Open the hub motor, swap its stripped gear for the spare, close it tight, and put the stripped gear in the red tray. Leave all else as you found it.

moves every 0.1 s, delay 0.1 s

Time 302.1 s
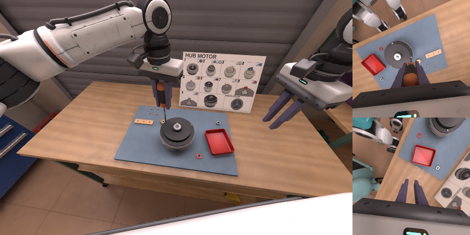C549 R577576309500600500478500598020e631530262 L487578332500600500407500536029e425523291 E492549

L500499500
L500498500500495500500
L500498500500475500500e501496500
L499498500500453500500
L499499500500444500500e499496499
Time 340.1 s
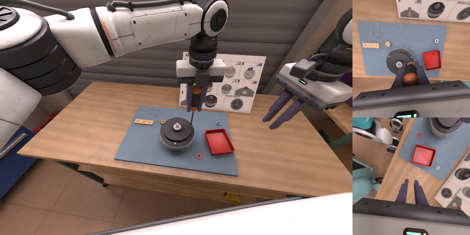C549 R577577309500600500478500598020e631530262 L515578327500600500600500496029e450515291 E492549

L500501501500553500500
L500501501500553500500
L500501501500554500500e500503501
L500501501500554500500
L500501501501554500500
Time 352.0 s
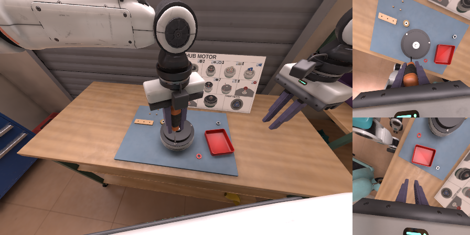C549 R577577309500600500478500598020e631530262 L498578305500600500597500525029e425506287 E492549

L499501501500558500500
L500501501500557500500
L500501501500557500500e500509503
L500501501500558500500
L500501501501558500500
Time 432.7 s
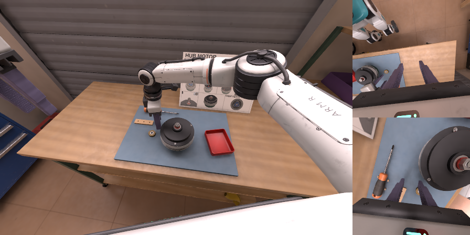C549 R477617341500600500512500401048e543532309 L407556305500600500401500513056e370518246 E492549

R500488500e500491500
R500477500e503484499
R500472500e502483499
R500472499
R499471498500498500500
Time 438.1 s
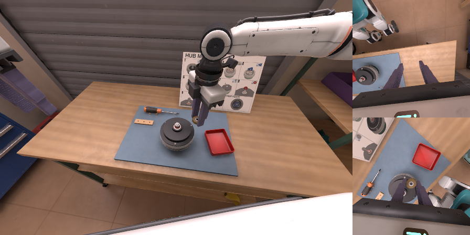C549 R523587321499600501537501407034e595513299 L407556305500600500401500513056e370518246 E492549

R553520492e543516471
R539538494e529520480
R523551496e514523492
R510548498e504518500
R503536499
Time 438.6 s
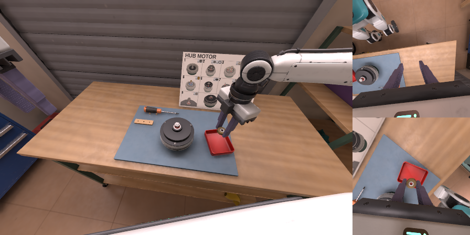C549 R546603317500600499536500407034e614523287 L407556305500600500401500513056e370518246 E492549

R501519500
hold
hold
hold
hold
hold
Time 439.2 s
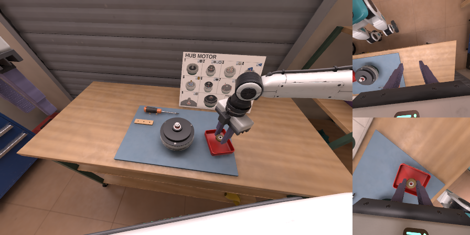C549 R547613317500600500536500407034e614526288 L407556305500600500401500513056e370518246 E492549

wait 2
R500513500
R500525500
R500523500
R500514500
R500506500
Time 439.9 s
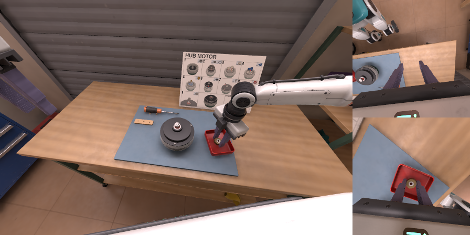C549 R547621317500600500536500407034e613530289 L407556305500600500401500513056e370518246 E492549

hold
hold
R500501500500500500514
hold
hold
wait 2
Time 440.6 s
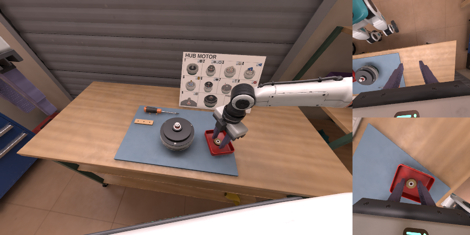C549 R547622317500600500536500407048e613530289 L407556305500600500401500513056e370518246 E492549

hold
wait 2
R500488500
R500476500
R500468501500501500500e502485496
R499463502500502500500
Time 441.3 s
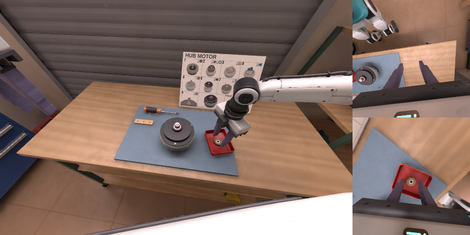C549 R547615317500600500536500407048e614529288 L407556305500600500401500513056e370518246 E492549

R499456505500503500500
R499451507500504500500
R498449509500505500500
R498448509499505499500e493478501
R498448509499504499500e492477501
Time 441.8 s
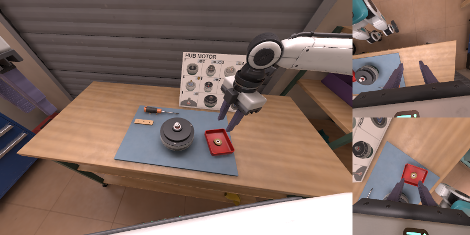C549 R547586321500600500528500404048e613517286 L407556305500600500401500513056e370518246 E492549

R497451508500504500500e491480501
R498461506500503500500
R499472505500502500500
R500485503
hold
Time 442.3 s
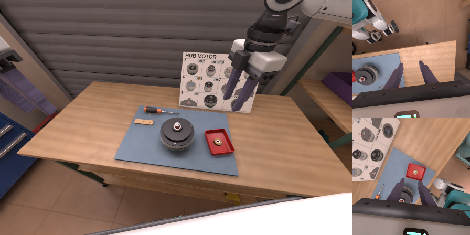C549 R546566324499600500523500403048e610509286 L407556305500600500401500513056e370518246 E492549

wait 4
R500500501
hold
hold
R500501500
hold
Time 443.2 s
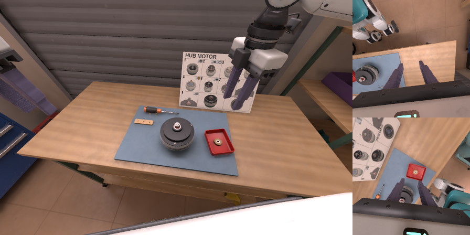C549 R546567325500600500524500403048e610509286 L407556305500600500401500513056e370518246 E492549

hold
hold
hold
hold
hold
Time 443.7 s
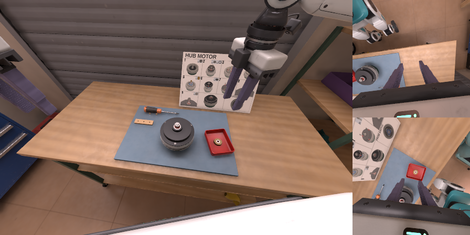C549 R546567324500600500524500403048e610509286 L407556305500600500401500513056e370518246 E492549

hold
hold
hold
hold
hold
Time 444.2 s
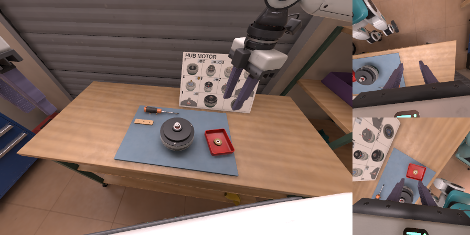C549 R546567324500600500524500403048e610509286 L407556305500600500401500513056e370518246 E492549

done
